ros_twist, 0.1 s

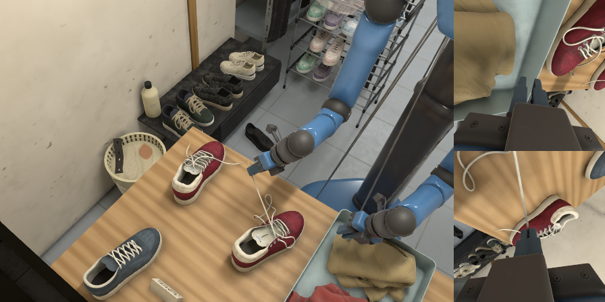R 566 -164 988, 36 -42 -83, 92 1 40, 2. L 440 142 921, 16 -44 -88, 42 -78 47, 12. Base. Camera 1045 342 2039, -35 -47 -81, -82 57 2

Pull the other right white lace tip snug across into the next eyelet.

right_twist: {linear: {x: -0.077, y: -0.251, z: 0.071}, angular: {x: 0.08, y: 0.02, z: -0.16}}
right_gripper: {position: 0.000}
left_twist: {linear: {x: 0.000, y: 0.000, z: 0.000}, angular: {x: 0.00, y: 0.00, z: 0.00}}
left_gripper: {position: 0.012}
cmd_vel: {linear: {x: 0.000, y: 0.000}, angular: {z: 0.00}}
